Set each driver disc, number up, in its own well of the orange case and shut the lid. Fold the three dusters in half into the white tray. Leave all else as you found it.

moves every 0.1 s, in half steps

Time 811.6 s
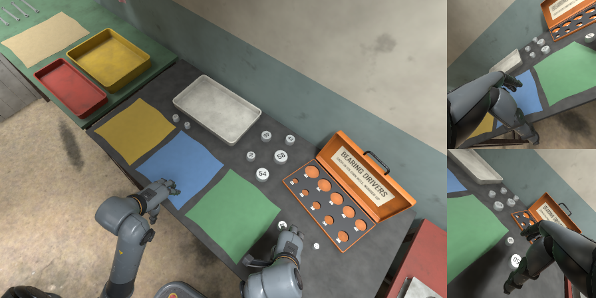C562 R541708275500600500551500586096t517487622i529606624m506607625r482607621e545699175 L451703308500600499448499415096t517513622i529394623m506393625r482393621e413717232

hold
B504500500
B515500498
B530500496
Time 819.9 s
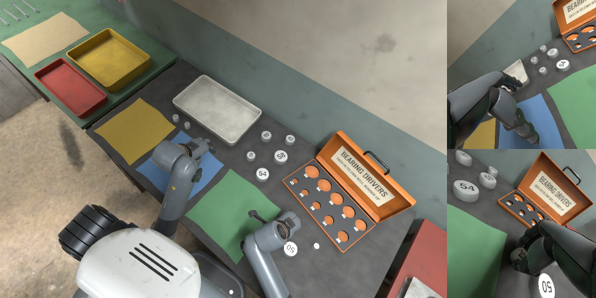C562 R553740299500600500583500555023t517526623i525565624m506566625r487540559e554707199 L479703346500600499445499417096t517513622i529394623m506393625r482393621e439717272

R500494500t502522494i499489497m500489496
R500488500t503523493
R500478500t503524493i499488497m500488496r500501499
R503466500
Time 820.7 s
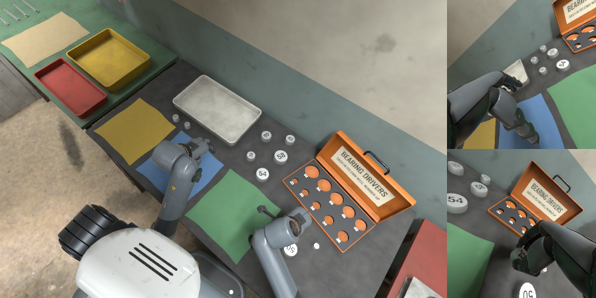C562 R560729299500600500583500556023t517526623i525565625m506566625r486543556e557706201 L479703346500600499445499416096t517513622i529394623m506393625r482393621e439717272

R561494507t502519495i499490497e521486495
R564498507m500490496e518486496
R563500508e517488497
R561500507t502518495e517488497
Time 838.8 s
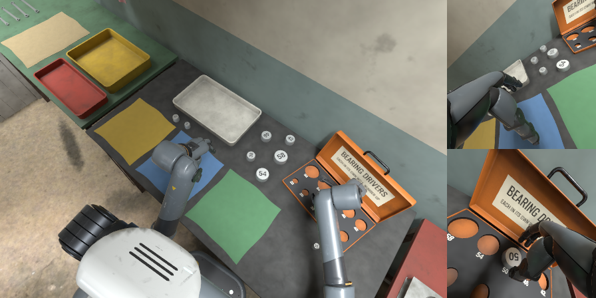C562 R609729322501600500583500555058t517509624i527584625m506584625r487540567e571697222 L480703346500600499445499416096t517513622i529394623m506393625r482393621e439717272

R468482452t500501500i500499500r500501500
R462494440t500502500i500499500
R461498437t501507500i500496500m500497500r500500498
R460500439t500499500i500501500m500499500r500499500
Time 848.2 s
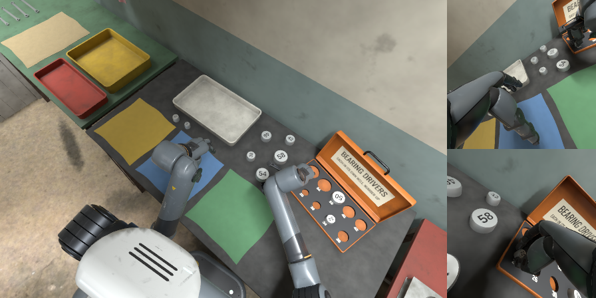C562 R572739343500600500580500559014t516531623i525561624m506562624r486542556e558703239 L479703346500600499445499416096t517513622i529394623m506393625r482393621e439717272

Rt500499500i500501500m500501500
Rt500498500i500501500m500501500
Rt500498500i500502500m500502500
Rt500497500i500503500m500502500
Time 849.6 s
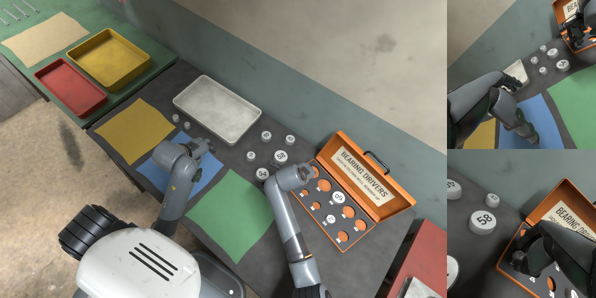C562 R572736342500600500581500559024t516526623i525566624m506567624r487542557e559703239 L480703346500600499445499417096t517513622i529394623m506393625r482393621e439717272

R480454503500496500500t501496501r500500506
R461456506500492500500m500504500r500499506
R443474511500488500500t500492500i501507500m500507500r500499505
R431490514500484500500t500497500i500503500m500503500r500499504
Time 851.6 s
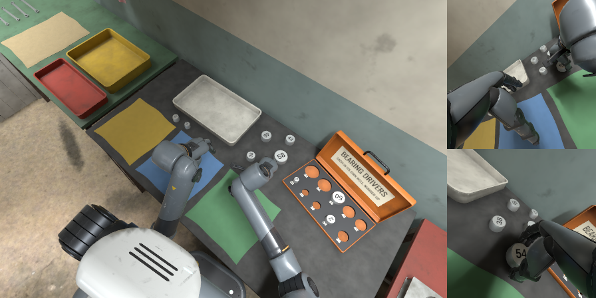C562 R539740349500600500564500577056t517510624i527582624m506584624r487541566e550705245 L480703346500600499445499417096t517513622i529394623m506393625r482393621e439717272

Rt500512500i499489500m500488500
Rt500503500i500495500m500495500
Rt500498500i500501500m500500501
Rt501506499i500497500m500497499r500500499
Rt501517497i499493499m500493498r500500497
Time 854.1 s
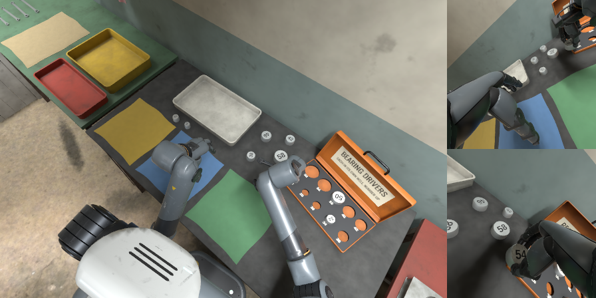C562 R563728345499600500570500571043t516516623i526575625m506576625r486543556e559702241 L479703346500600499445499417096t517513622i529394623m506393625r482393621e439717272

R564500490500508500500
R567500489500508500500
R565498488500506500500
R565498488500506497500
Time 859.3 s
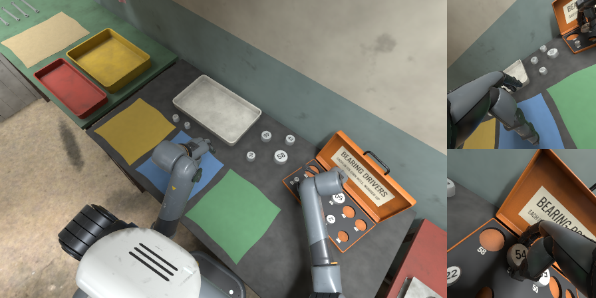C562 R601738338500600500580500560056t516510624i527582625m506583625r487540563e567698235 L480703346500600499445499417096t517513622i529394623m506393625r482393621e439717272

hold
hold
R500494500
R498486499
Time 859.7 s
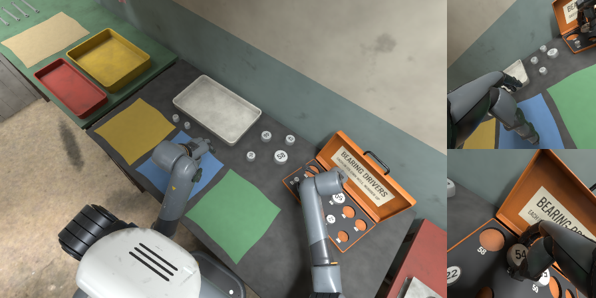C562 R601738338500600500580500560056t516510624i527582625m506583625r487540566e567698235 L480703346500600499445499417096t517513622i529394623m506393625r482393621e439717272

R500472500
R496462502t500499500i500501500m500501500
R481458513500498500500
R463464527498494499500t500498500i500503500m500502500
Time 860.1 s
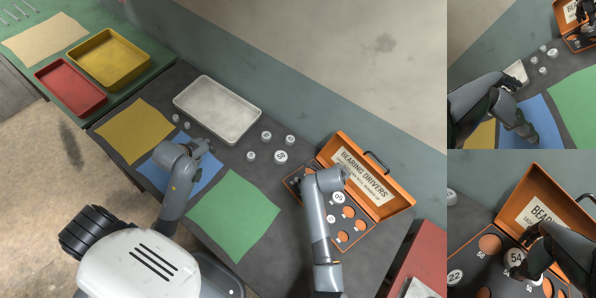C562 R600730339500600501579500561057t516510624i527583625m506584625r487540566e568697236 L480703346500600499445499417096t517513622i529394623m506393625r482393621e439717272

R450478538498492499500i500502500
R442494542500492500500t501498500i500503500m500502500
R441498544500490500500t501498500m500502500
R441500544500490500500t500498500i500502500m500502500
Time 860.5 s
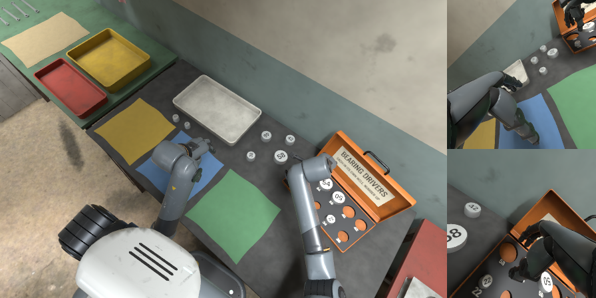C562 R588728348500600500575500566061t517508624i527586625m506586625r487540566e564696244 L479703346500600499445499416096t517513622i529394623m506393625r482393621e439717272

R441500544500490500500t500497500i500502500m500502500
R441500544500490500500i500502500m500502500e484490535
R440498543500490500500t500497500i500502500m500503500e484488535
R441498544500490500500i500502500e480490538
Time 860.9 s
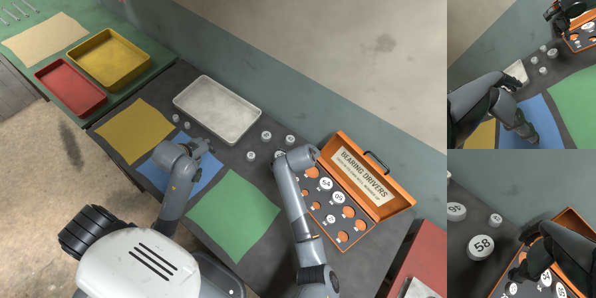C562 R575728358500600499570500571066t517505624i527588625m506588625r487540566e560695252 L479703346500600499445499416096t517513622i529394623m506393625r482393621e439717272

R441500544500490500500t500497500i500503500m500503500
R442502542500490500500
R450518535500492500500t500498500i500502500m500502500
R463536527501494498500
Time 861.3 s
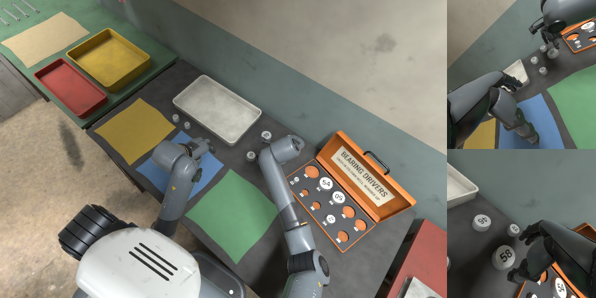C562 R563730367500600499565501576071t517503624i528591625m506591625r487540566e555693260 L479703346500600499445499416096t517513622i529394623m506393625r482393621e439717272

R479544515503496500500
R494540505
R500532500e502502497
R501520498e508496499
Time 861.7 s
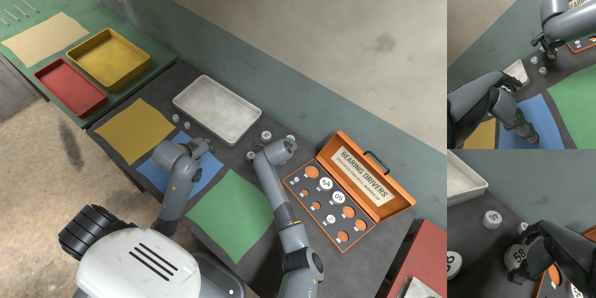C562 R560738369500600500564500577072t517502624i528591625m506591625r487540566e553694261 L480703346500600499445499416096t517513622i529394623m506393625r482393621e439717272

R501508498e506496499
R500502500e503498500
hold
hold
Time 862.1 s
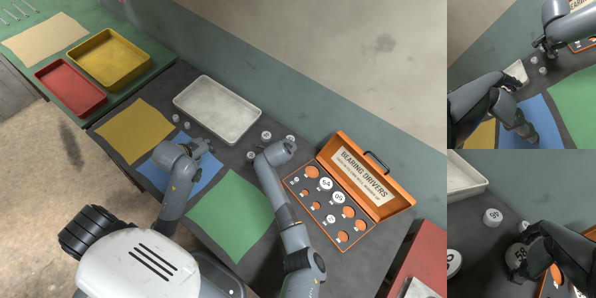C562 R560739369500600500564500577072t517502624i528591625m506591625r487540566e553693261 L479703346500600499445499417096t517513622i529394623m506393625r482393621e439717272

Rt500503500i500497500m500497500
Rt500508500i499491500m500492500
Rt500512500i499488500m500488500
Rt500512500i499488500m500488500
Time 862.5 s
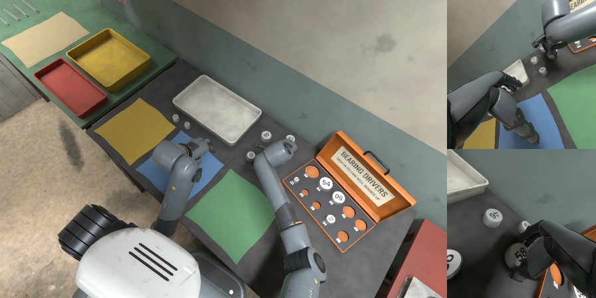C562 R560739369500600500564500577055t517511624i527582625m506582625r487540566e553693261 L479703346500600499445499417096t517513622i529394623m506393625r482393621e439717272

Rt500501500i500499500m500499500
Rt501507500i500497500m500497499r500500499
Rt501516498i500493499m500493498r500500497
Rt502524496i499488498m500488497
Rr500500497
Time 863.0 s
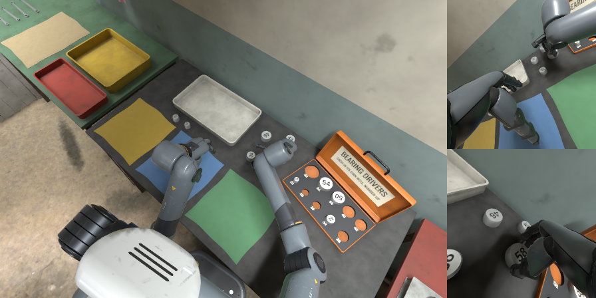C562 R560739369500600500564500577047t517515624i526579624m506580624r487541564e553693261 L479703346500600499445499416096t517513622i529394623m506393625r482393621e439717272

Rt502524495i499487498m500487497r500500497
hold
Rr500500497
Rr500500497
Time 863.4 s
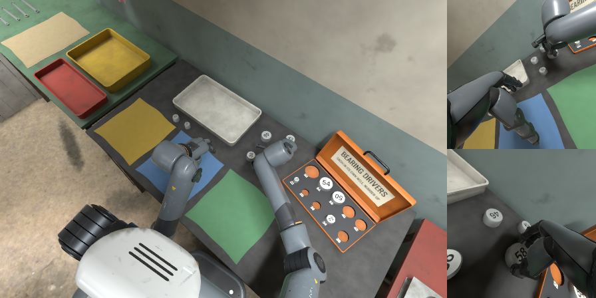C562 R560739369500600500564500577047t517516624i526578624m506579624r487541561e553693261 L479703346500600499445499416096t517513622i529394623m506393625r482393621e439717272

hold
R500494500r500501497
R500486500
R500472500
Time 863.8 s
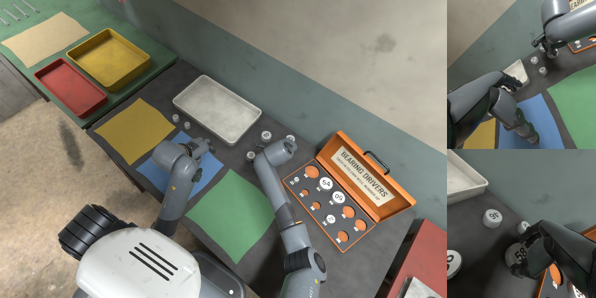C562 R560738369500600500564500577047t517516624i526578624m506579624r487541558e554693261 L480703346500600499445499416096t517513622i529394623m506393625r482393621e439717272

R502462497
R513452492500502500500t502523496r500501499
R529452484499506502500
R545470476499508502500
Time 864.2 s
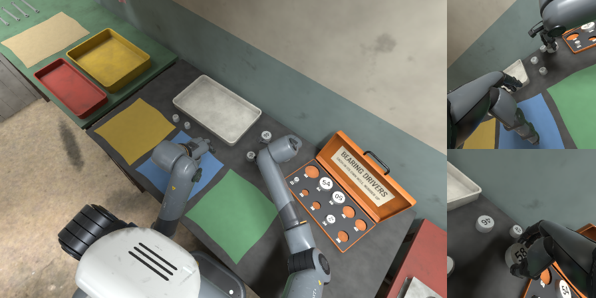C562 R563729368500600500565500576047t517515624i526578624m506579624r486542556e556692260 L479703346500600499445499416096t517513622i529394623m506393625r482393621e439717272

R555490471500510500500t502522496i499488499m500488498
R559498469500512500500t502521496i499489499m500489498
R562498468500512500500
R559498469500512500500t501520496i499490498
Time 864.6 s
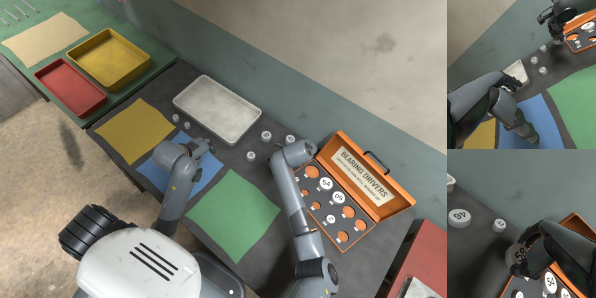C562 R576728361500600500571500570047t517515624i526578625m506579625r486542556e561693254 L480703346500600499445499417096t517513622i529394623m506393625r482393621e439717272

R561500467498512499500t501519497m500490498e525498476
R559504469498512499500
R555508471500512500500i499491499
R536520481500508500500
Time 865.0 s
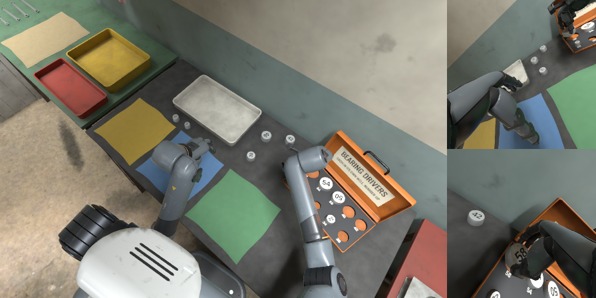C562 R589729354500600500577500563047t516515624i526578624m506579625r486542556e565693249 L480703346500600499445499417096t517513622i529394623m506393625r482393621e439717272

R517530490t502521497i499490499
R505524496
R501516498
Rt502519497
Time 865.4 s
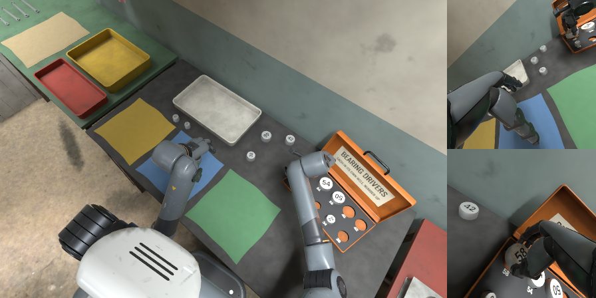C562 R591734353500600499578500562047t516515624i526578625m506579625r486542556e565694248 L480703346500600499445499417096t517513622i529394623m506393625r482393621e439717272

hold
hold
hold
R500500500
hold
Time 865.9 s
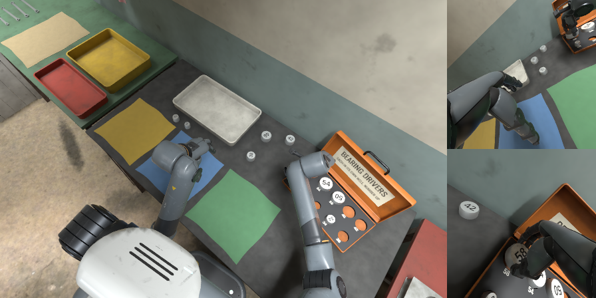C562 R591734353500600499578500562047t517515624i526578625m506579625r486542556e565694248 L480703346500600499445499416096t517513622i529394623m506393625r482393621e439717272

hold
R499500502
R499502502t502518497i499491499m500491498
R500504500
R498504499
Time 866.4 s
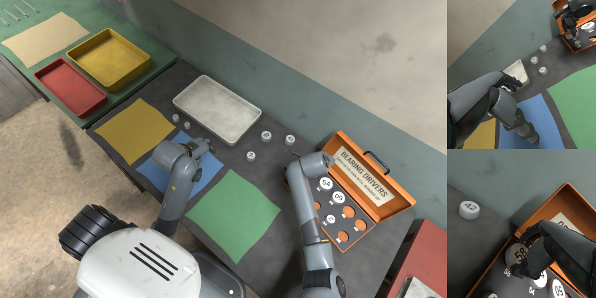C562 R591735353500600500578500562047t517515624i526578625m506579625r486542556e564694248 L480703346500600499445499416096t517513622i529394623m506393625r482393621e439717272

R498504499
R500504500
R501504498
R500502500
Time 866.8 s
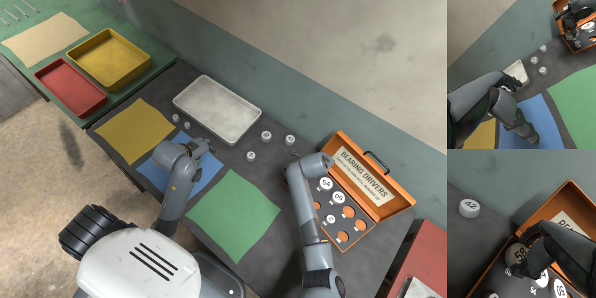C562 R591736353500600499578500562047t517515624i526578625m506579625r486542556e564694248 L480703346500600499445499416096t517513622i529394623m506393625r482393621e439717272

R500502500
R498502499
R498504499
R500504500
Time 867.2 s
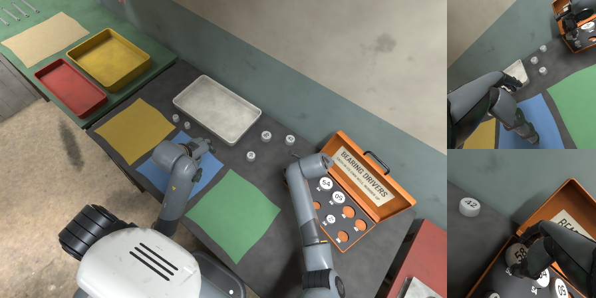C562 R591737353500600499578500562047t517515624i526578625m506579625r486542556e564695248 L480703346500600499445499417096t517513622i529394623m506393625r482393621e439717272

R500504500
hold
R498504499
hold
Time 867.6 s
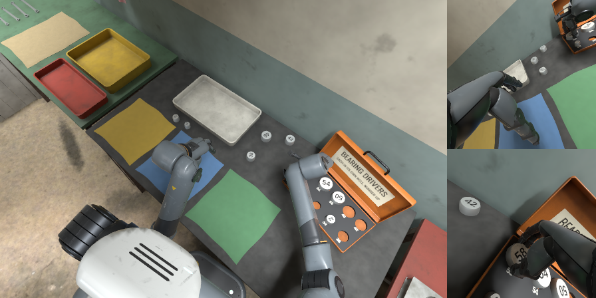C562 R591738353500600500578500562047t517515624i526578625m506579625r486542556e564695248 L480703346500600499445499417096t517513622i529394623m506393625r482393621e439717272

R500498500
Rt501520496i499489498m500489497
hold
hold
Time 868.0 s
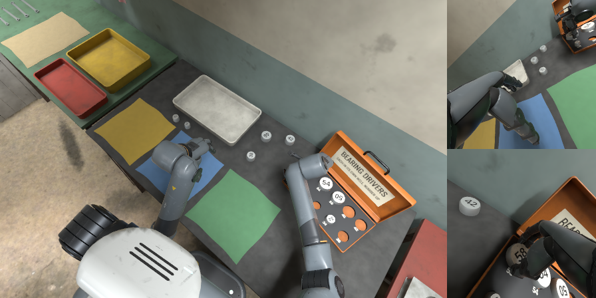C562 R591738353500600499578500562047t517515624i526577625m506579624r486542556e564695248 L480703346500600499445499417096t517513622i529394623m506393625r482393621e439717272

hold
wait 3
Lr501511501
Lr504542495
Lr505564469
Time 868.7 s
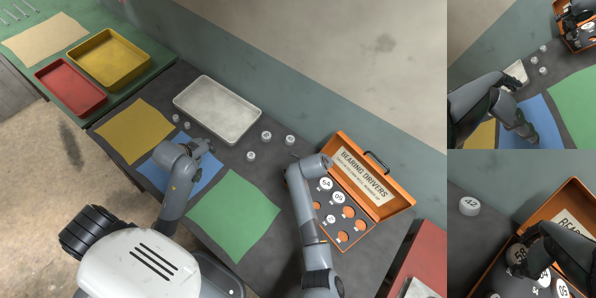C562 R591738353500600499578500562047t516515624i526577625m506578624r486542556e564695248 L480703346500600499445499416096t517513622i529394623m506393625r484419621e439717272

Lr504554450
Lr502527455
hold
Lr500501492
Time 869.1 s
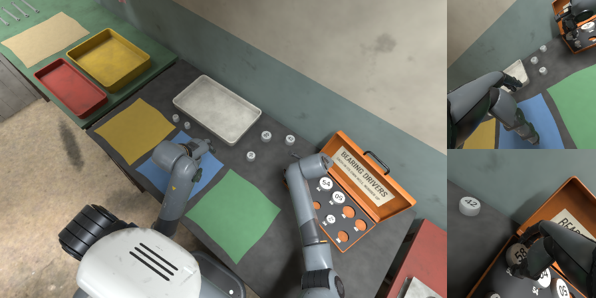C562 R591738353500600499578500562047t516515624i526577625m506578624r486542556e564695248 L480703346500600499445499416096t517513622i529394623m506393625r487461571e439717272

Ri500491499m500491498 Lr500500495
R498500499t501510499i500496499m500495499 Lr500499496
Rt500499500i500501500m500500501
Rm500501500
Rt500498500i500501500m500501500
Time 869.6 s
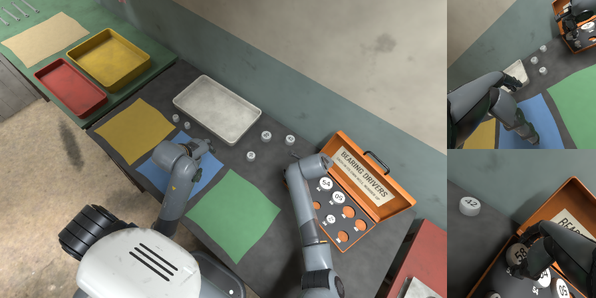C562 R591738353500600500578500562051t516513624i527579625m506580625r486542556e564695248 L480703346500600499445499417096t517513622i529394623m506393625r487460567e439717272

Rt500498500i500502500m500502499
Rt500497500i500503500m500503500
R500500500t500495500i501505500m500506500r500499504
Rt500497500m500504500r500499505
Rm500501500r500499505
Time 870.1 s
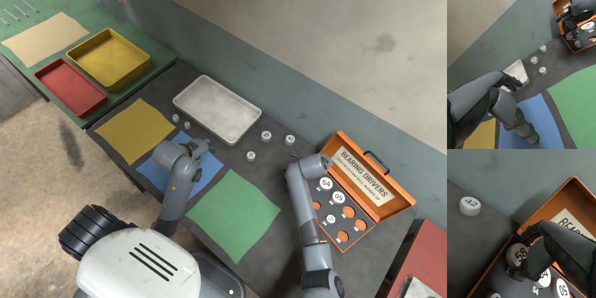C562 R591738353500600499578500562060t516509624i527584625m506586625r487541560e564695248 L479703346500600499445499416096t517513622i529394623m506393625r487460567e439717272

Rr500499506
Rm500499500r500499505
Rr500499504
Rr500500502
hold
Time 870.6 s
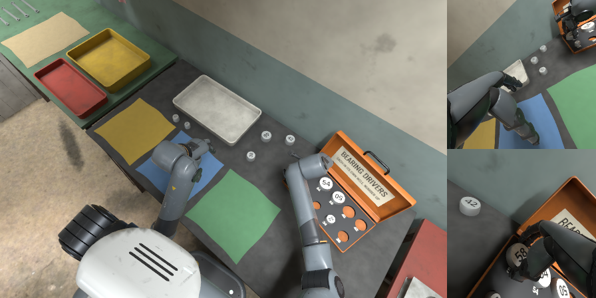C562 R591738353500600499578500562060t516508624i527585625m506585625r487540566e564695248 L479703346500600499445499416096t517513622i529394623m506393625r487460567e439717272

Rr500500501
R500496500 L498500503
R500490500 L496502509m500501500e489502512
R500476500 L489506522500498500500t500497501i500501500e475504524
R497464500 L483510537500496500500t500490503i500505502m500505501r500500498e468504534
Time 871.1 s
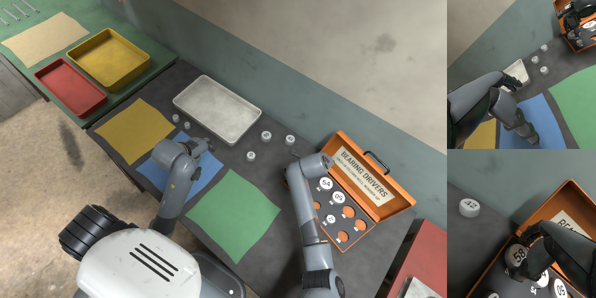C562 R591736353500600500578500562060t516508624i527585625m506585625r487540567e564694248 L478704348499600499445499416096t517513622i529394624m506394625r487460567e436717275

R487460511500496500500 L475514551500496500500t500495501i500504501m500505500r500500499e460504542
R474462526500492500500m500501500 L470516565501496498500t500495501i499506501m500503500e448502551
R459472540500488500500 L466520574501494498500t500491502i499509501m500506500r500500498e441498554
R449488547500486500500i500501500 L464520577501494498500t500498500i500503500m500503500r500500501e437492553
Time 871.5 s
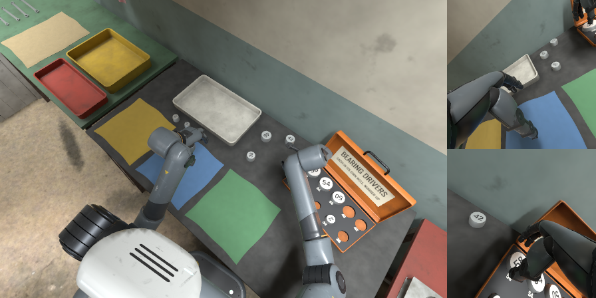C562 R586728358500600500575500567060t516508624i527585625m506585625r487540567e564692252 L472708362500600499448499414088t517505624i528402625m506399625r487460566e426717286

R444498551500484500500 L463520575502494501500t500497500i500503500m500504500e435486552
R444500551500484500500t501499500 L464520573502494501500t500502500i500499500m500500499e444484546
R446498550500484500500 L466520574501492498500t500495501i500503500m500504500r500500499e469486537
R446498550500486500500 L466518574501494498500t500500499i500501499m500502500r500500501
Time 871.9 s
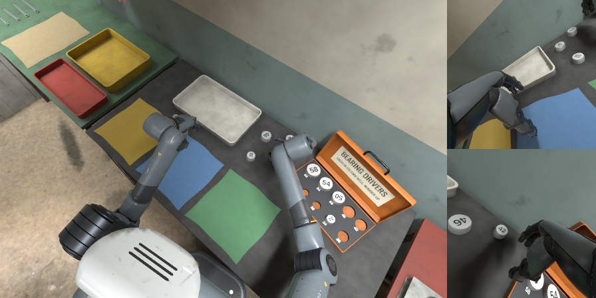C562 R574728369500600499566500575061t517508624i527585625m506585625r487540567e559689261 L465712378500600499453499412083t517503625i528404625m506402624r487460566e415714296

R445500552501486498500t500499500m500501500 L466520574503494500500t500494499i500503499m500505500
R444500551501484498500e482472539 L466520574503494500500t500496499i500503500m500505500r500500501
R444498551502482501500i500501500e485466538 L466520574503494500500t500493499i499506500m500505500
R446498550502484501500e474468540 L466520574502494501500t500497499i499506500m500505500
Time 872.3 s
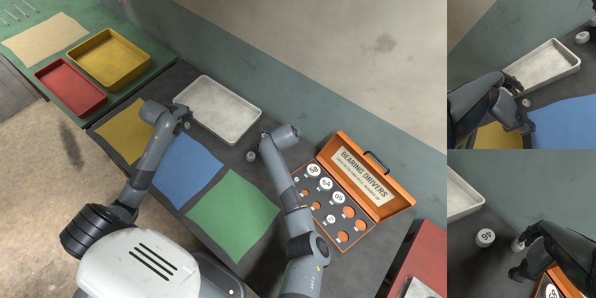C562 R562728381500600500557500582062t517507624i527586625m506586625r487540567e554683271 L457717395500600499457499410071t517496624i528409625m506408625r487460567e414712304

R446498550500484500500m500501500 L466520574502494501500t500497500m500505500
R445498552501484498500 L466522574503494500500t500496500i500505500m500505500
R452510546503486500500 L464522573501492498500t500495500i499506500m500509500
R460530535502488501500 L464524573502492501500m500505500
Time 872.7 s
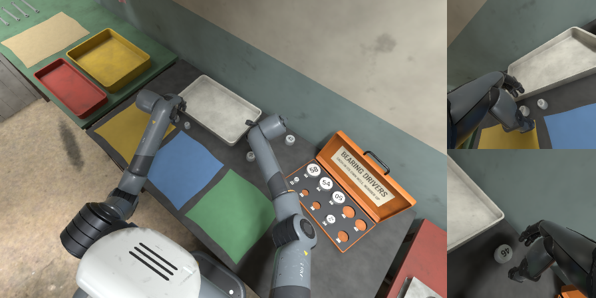C562 R550729392500600500547500588063t517507624i527586625m506587625r487540567e543676280 L450721411500600499461499408059t517491624i527416625m506414625r487460567e415708312

R475542521e457480526 L474530560502494501500t500496500i500505500m500505500
R491544509500498500500e472484514 L485536538t500496500m500503500
R502536501e483492507 L492534519t500494500i500503500m500503500r500500499
R503524500e489498505 L498524506t500499500i500501500r500500499
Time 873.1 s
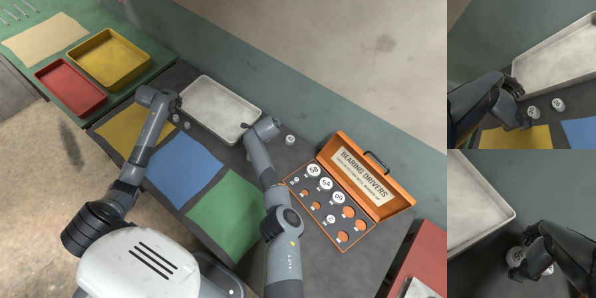C562 R547738395500600500544500590063t517507624i527586625m506587625r487540567e536672284 L445728421500600499464499407050t517486624i527420625m506420625r487460567e415705317

R500512500e493498500 L500514500t500495500i500503500m500503500
Lt499501500i500501500m500501500r500500501
R500500500 L501500498i500500501r500500501
Ri500499500m500499500 Li500499500m500499500
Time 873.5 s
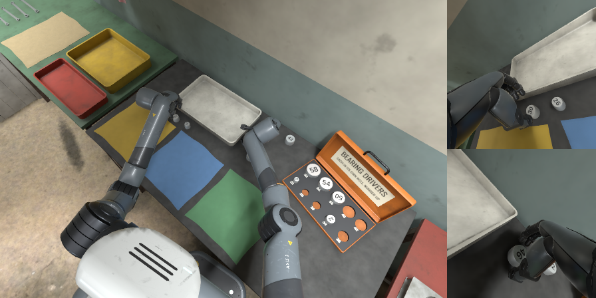C562 R547739395500600500544500590063t517507624i527586625m506587625r487540567e535672284 L445730421500600500464500407046t517485624i526422625m506422625r487460567e415705316

Rt500506500i499493500m500494500 Lt500501500
Rt500511500i499488500m500488500
Rt500511500i499488500m500488500
Rt500510500i499489500m500488500
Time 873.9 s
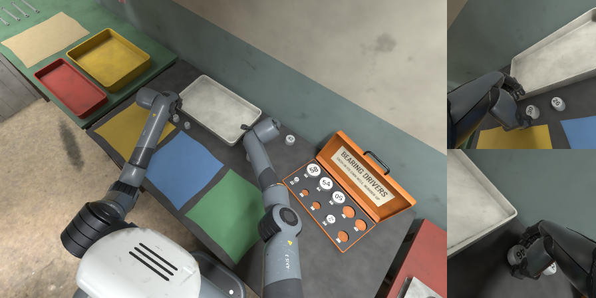C562 R547739395500600500544500590045t517516624i526576625m506577625r487540567e535672284 L445730421500600500463500407048t517486624i526421625m506421625r487460567e415705316

Rt500508500i500495500m500495500
Rt500500499i500500499m500500499
Rt501508498i500497499m500497498r500500498
Rt501517496i499492498m500492497r500500497
